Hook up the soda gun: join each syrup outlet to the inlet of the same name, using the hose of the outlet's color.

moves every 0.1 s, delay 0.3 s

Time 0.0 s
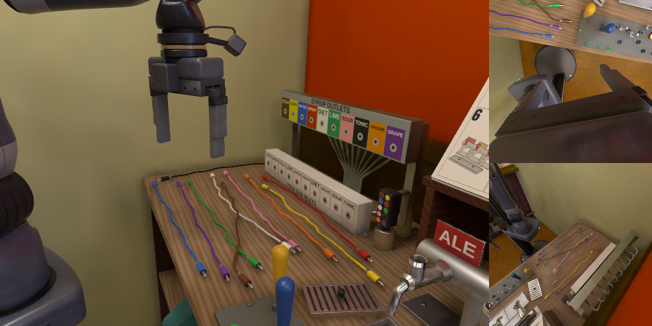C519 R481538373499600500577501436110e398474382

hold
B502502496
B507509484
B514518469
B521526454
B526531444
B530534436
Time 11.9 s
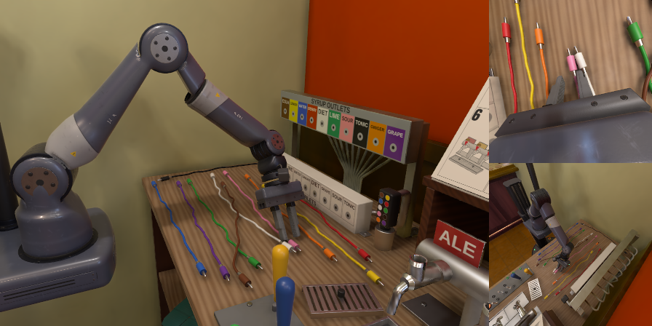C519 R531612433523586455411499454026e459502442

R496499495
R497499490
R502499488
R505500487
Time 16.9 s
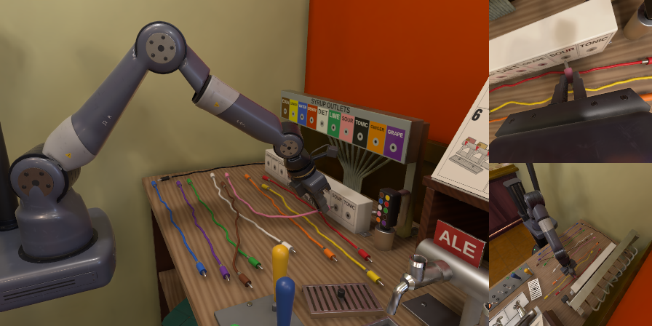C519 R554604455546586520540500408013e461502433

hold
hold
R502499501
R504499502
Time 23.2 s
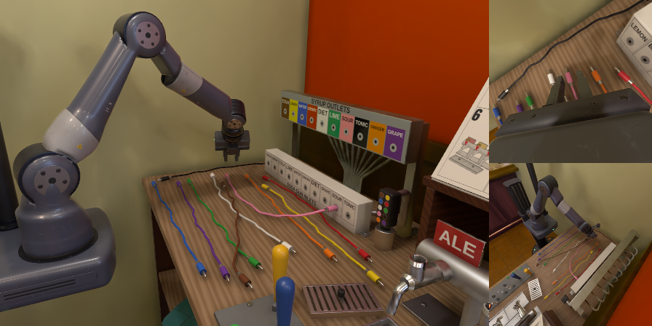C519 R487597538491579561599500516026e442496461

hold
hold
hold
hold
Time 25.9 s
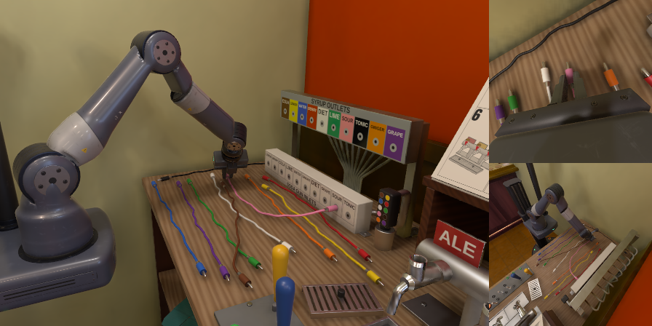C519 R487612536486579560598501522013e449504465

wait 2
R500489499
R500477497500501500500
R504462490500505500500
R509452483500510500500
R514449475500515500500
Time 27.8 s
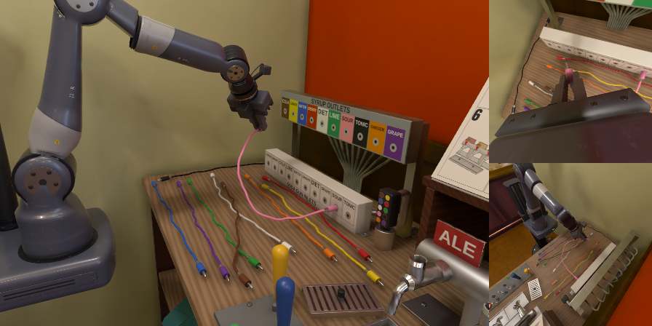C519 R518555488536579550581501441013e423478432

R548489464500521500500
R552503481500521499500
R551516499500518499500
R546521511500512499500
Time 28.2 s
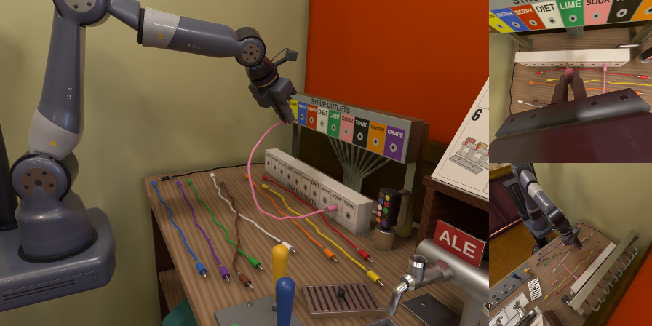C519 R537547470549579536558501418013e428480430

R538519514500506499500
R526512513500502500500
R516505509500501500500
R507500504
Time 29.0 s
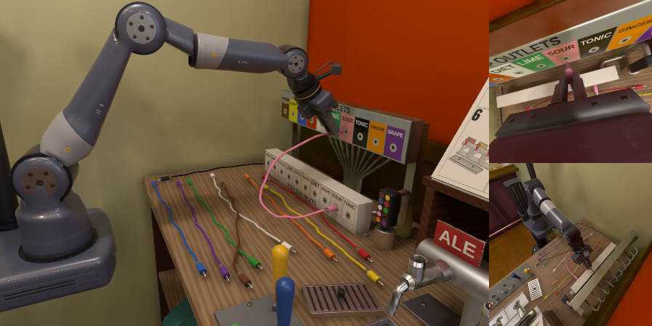C519 R562556475556579525540500408013e449493438

R498500500
hold
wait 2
R502498500
R504498501500500499500
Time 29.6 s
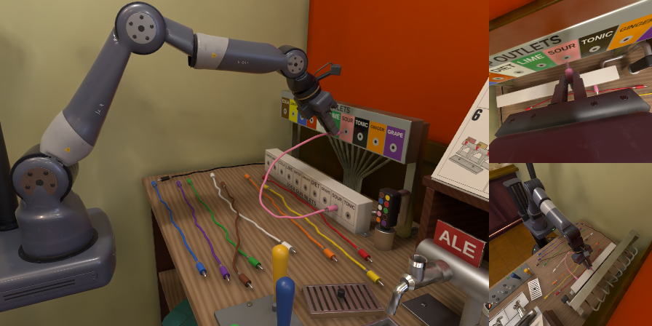C519 R562556475556579525540500408013e449492438

R505499502
R505499502
R506499502
R507499503
R508499505
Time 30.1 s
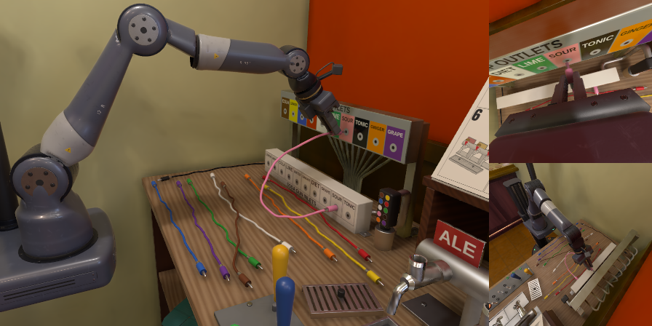C519 R564556476557579525540500408013e451494438

R509499505
R511499506501499498500
R514499507
R513499507
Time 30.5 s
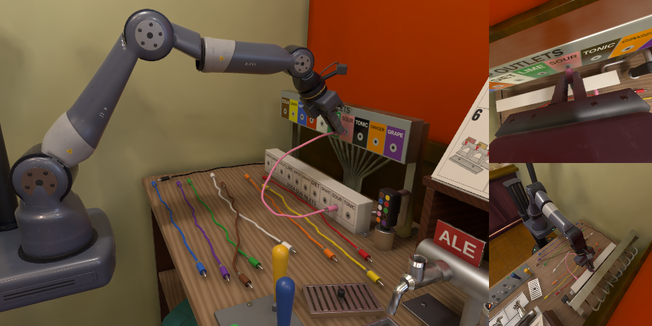C519 R566556477556579524540500408013e454497439

R513499507
hold
R513499507
hold
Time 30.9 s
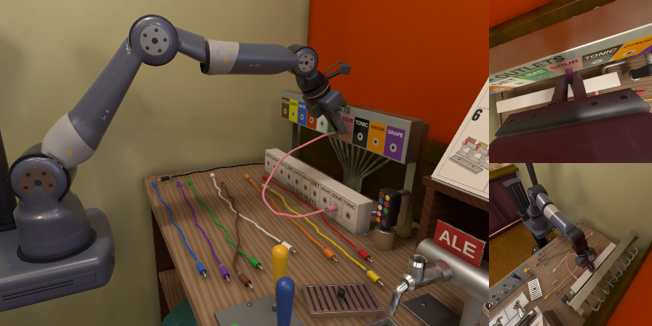C519 R568556477555580524540500408013e456499440

hold
R505499503
R497499500
R496499499501500497500
R496498500
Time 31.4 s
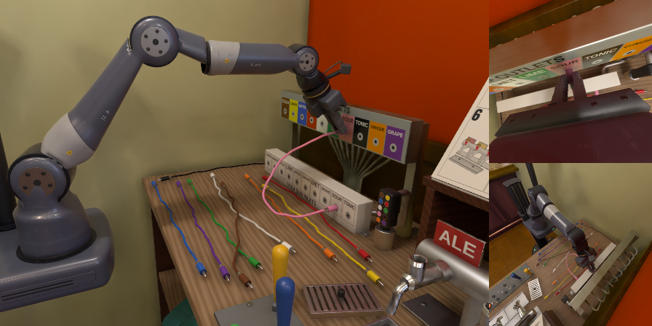C519 R568556477555580524540500408013e455498440

hold
hold
R497498500500499501512
R498498500
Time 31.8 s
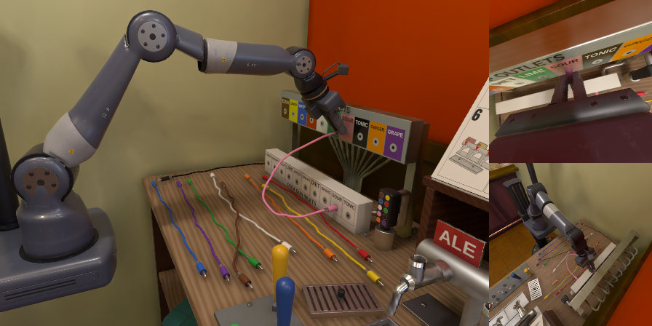C519 R567556477558578524540499408013e453496440

hold
hold
hold
hold
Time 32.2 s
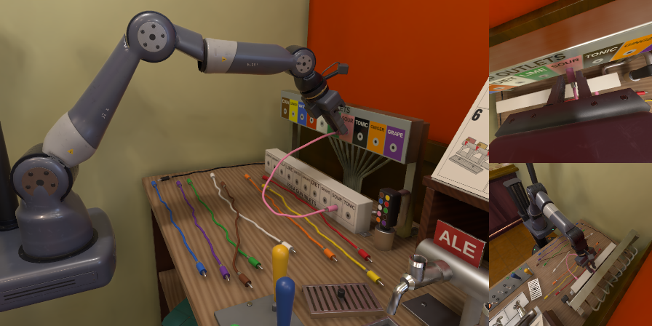C519 R567556477557579525540499409025e453496440

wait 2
R493490499
R485483500500499500500
R470489513500492500500
R459504529500484501500
R456517539499476502500
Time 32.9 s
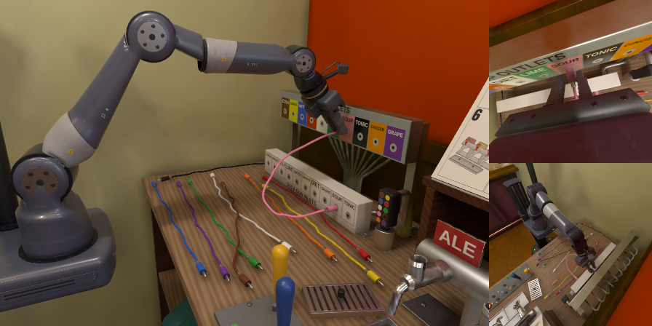C519 R565554477557579525541500409025e451494439

R458527541498471502500
R460531540498469502500
R461532540498468503500
R462533540497468502500
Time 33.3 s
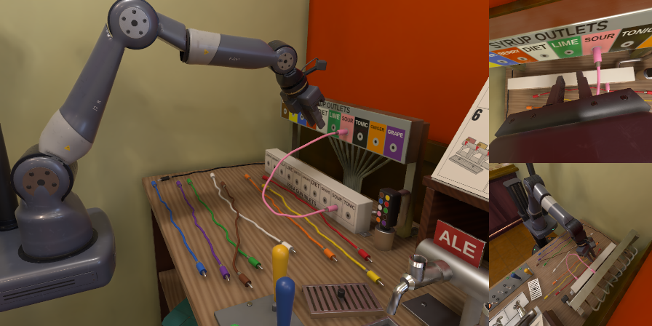C519 R549557490546580538564499423025e444490441

R461533541497468501500
R460533541497467501500
R461534539497467501500
R462535538497468501500
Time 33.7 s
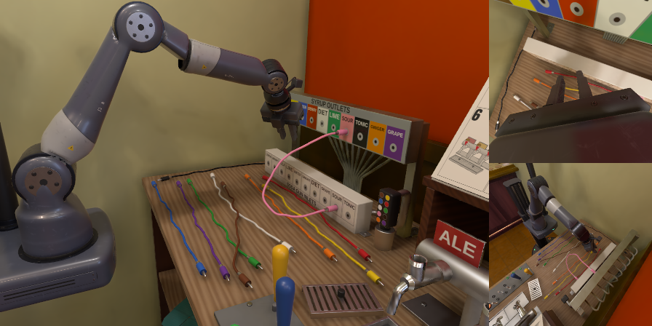C519 R532572508522583551592499461025e447494447

R463535537497469500500
R468533532498474500500
R475530526499481500500
R485524516499489500500
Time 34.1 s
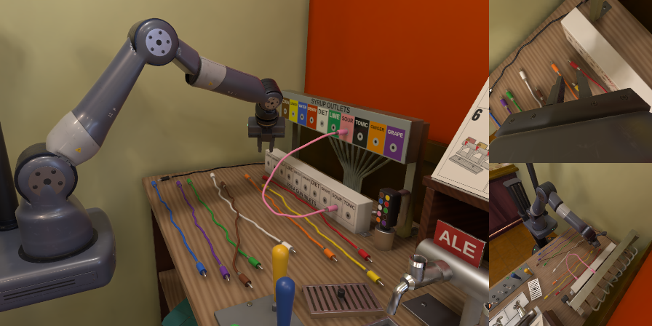C519 R515587526495586552600500509025e452503458

R493516508
R498508502
hold
hold
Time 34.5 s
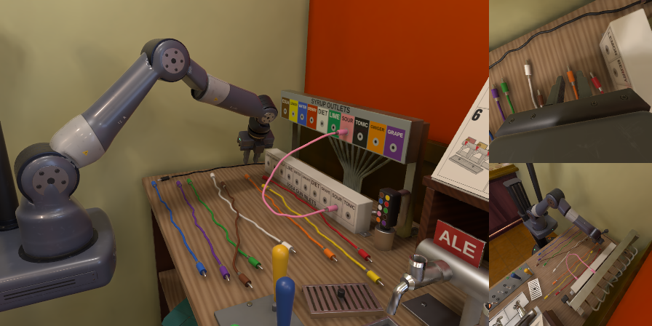C519 R506599536483587547594501533025e455510465

hold
hold
hold
hold
R500498498
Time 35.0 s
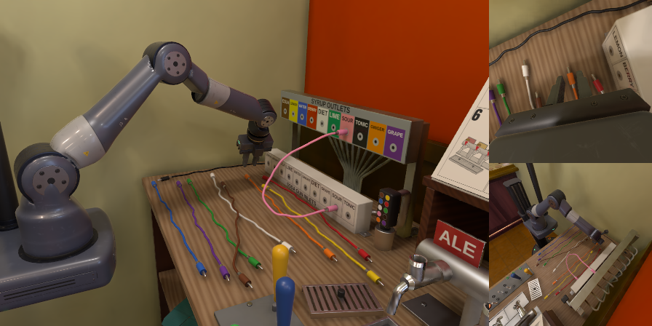C519 R506601536483587547594501533025e455510465

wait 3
R499503499500499500494
R498508498
R497514498501498499500
R497519497501497499500
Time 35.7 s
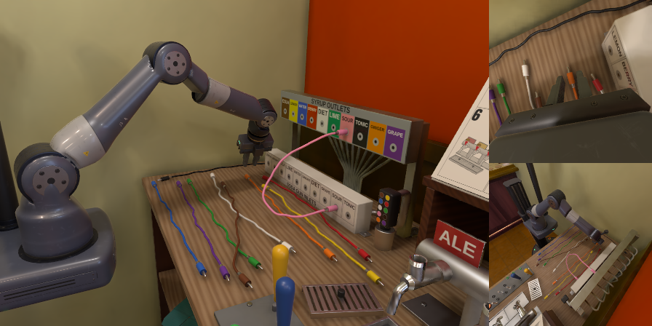C519 R506601536483587547594501533025e455511465

R498519497
R498515498
R498509498
R498505498
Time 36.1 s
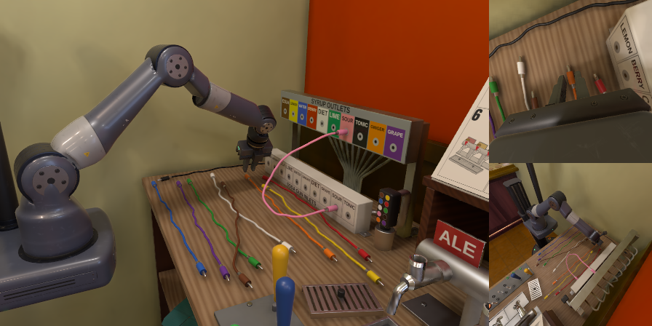C519 R505607536482586547593500536019e457512466

R499502498
hold
hold
R500499499500500500481
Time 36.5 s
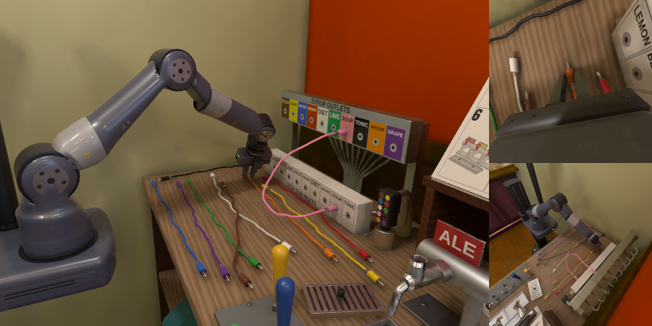C519 R505612535482586547593500536019e458514467

hold
hold
R499499499
hold
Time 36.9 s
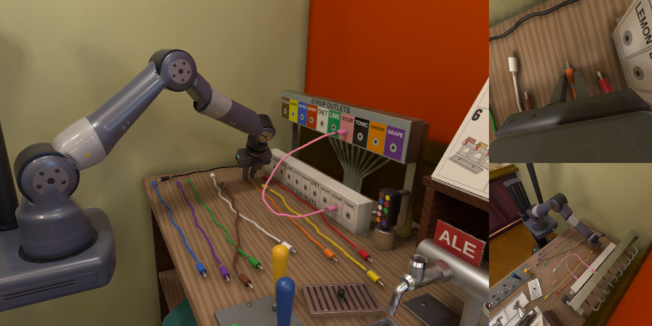C519 R505612535482586547593500536014e458515467

hold
R499489499
R500477498500502500500
R505468491500512500500
R510465482500523500500
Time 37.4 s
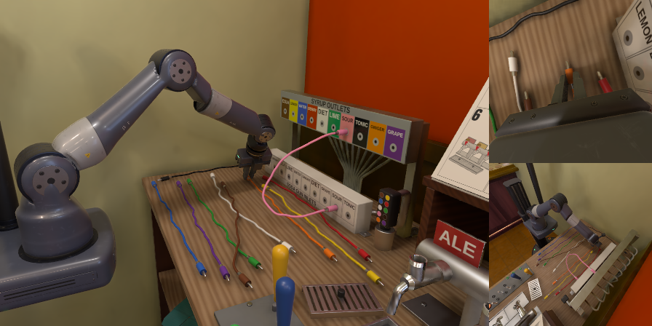C519 R505611535482586547593500536013e457514466

R514470473500528500500
R517479466500531500500
R519488462500532500500
R520493461500531500500
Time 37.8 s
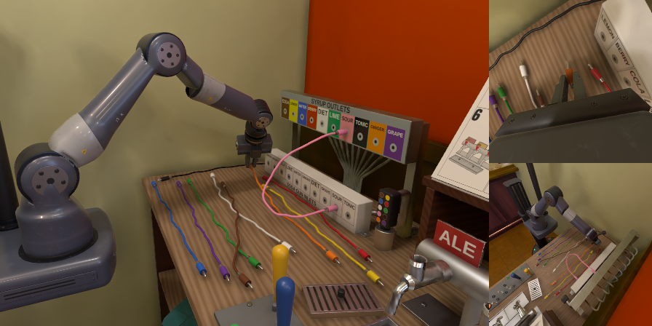C519 R509597528496587550600500508013e451502459

R521496460500532500500
R521499460500532501500
R520501460499531501500
R521502459499532500500
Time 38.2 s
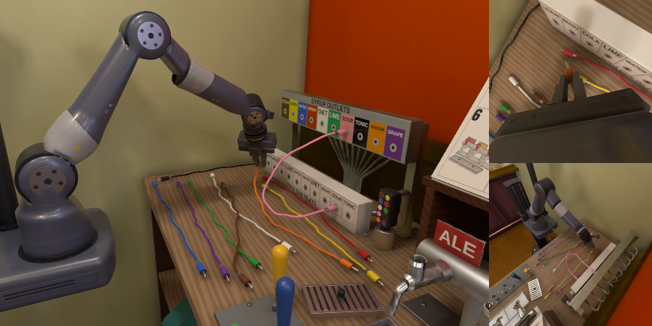C519 R518594512520586546592500460013e446494451

R522504461500532500500
R522508464500530500500
R523517476500524500500
R522523489500517500500
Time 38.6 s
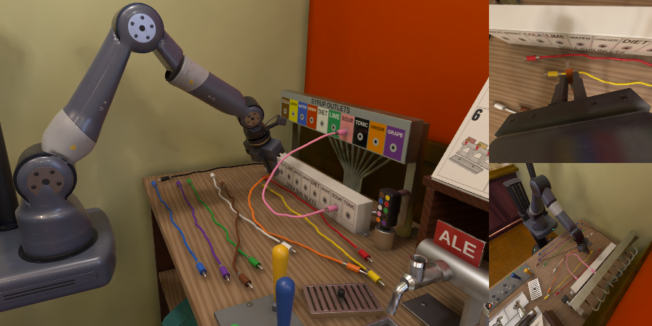C519 R527595494538587531563500422013e445492447

R519519499499509500500
R513509503
R506502503
R501500500
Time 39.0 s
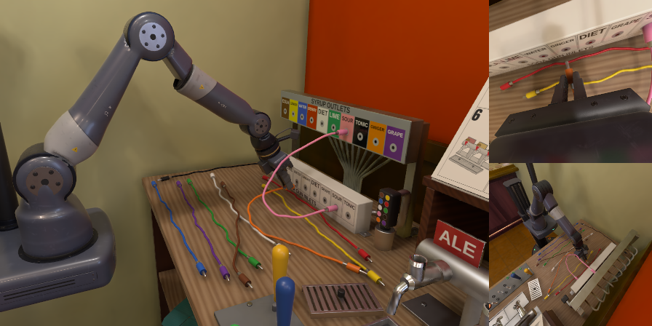C519 R537603488545587520541500409013e451498449

hold
hold
hold
R502498501501500500500
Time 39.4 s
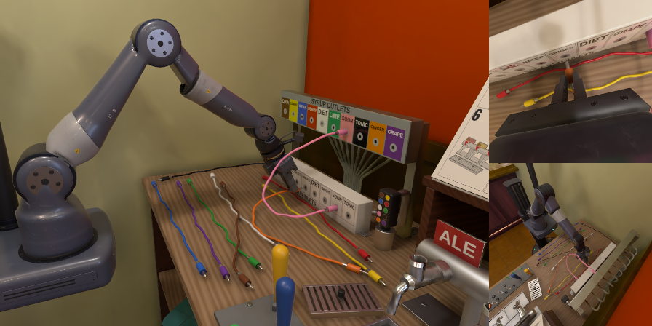C519 R539604489545587519541499409013e453499450

R505498502
R505499502
R504499502
R506499502501500499500
R508499502
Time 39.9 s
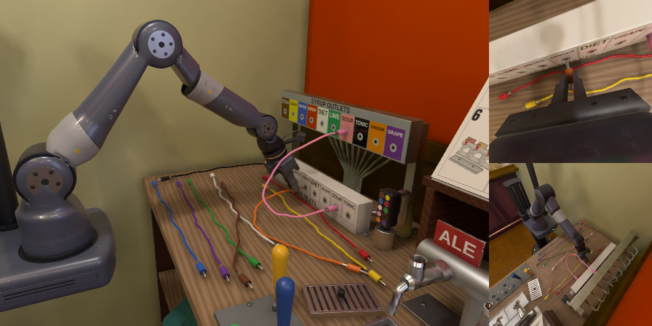C519 R540604490545587520541500409013e454500450

R509498503
R510498504
R511498505501500498500
R514498506501500497500
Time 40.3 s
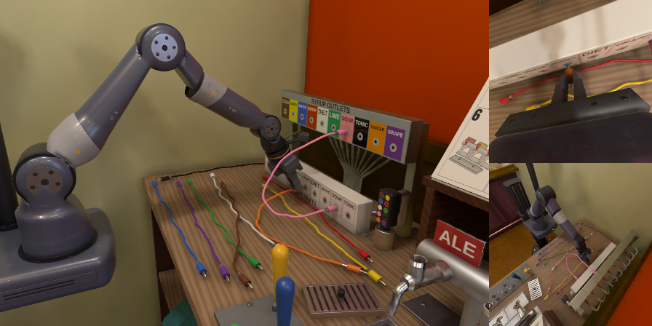C519 R543604491545587520541501409013e456502451

R515498506
R513498506
hold
hold
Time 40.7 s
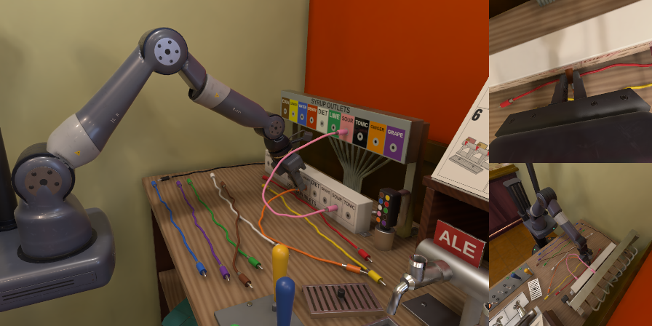C519 R545604492544588520540500408013e457504451

hold
R505498502
R498498499
R497498499
R497498499501500499500
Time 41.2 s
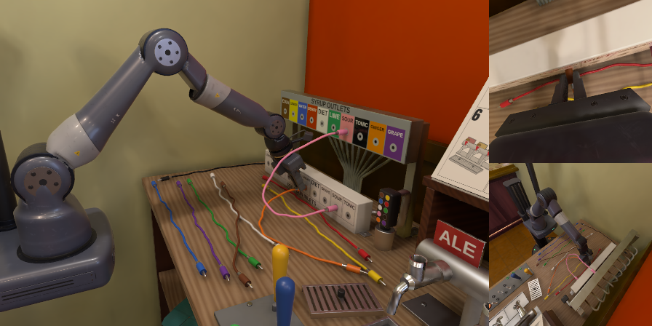C519 R545604492544587520540500408013e457503451

hold
hold
R498498499500500500513
R499497499
hold
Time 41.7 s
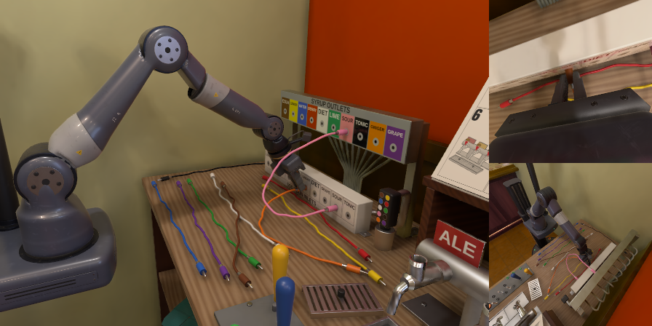C519 R545604492546586521540500408013e456502451

hold
hold
R499500500
hold
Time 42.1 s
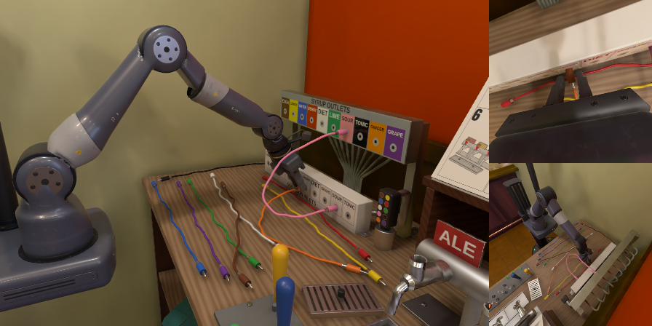C519 R544603492546586520540500408026e456502451

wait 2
R494490496
R486480491
R472474481500501500500
R461475472499504501500
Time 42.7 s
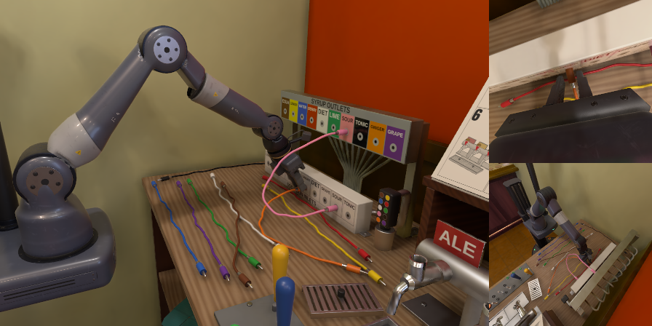C519 R544603492546586520540500408026e455501450

R454480465498508502500
R452487461497510503500
R450491458497512503500
R450494457498513503500
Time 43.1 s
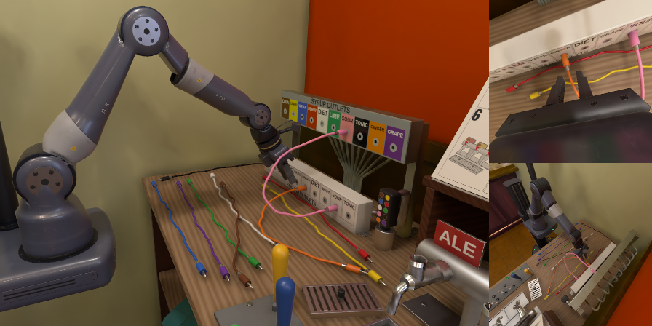C519 R531593483546587518536500407026e441488443

R455496455498512503500
R459497449497512502500
R467498444497513502500
R476499440498513501500
